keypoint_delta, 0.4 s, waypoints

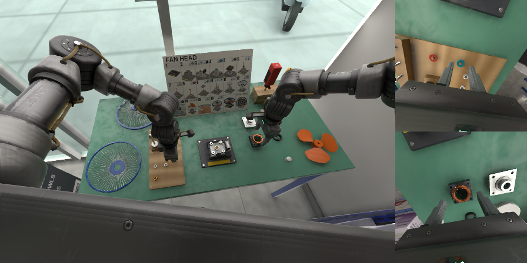R 283 626 373, 0 100 0, -15 0 99, 72. L -104 646 284, 0 100 0, 15 0 -99, 35. Camera 695, 0 85 53, 100 0 0

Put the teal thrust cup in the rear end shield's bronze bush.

R500500500 L499524501500499501500499501
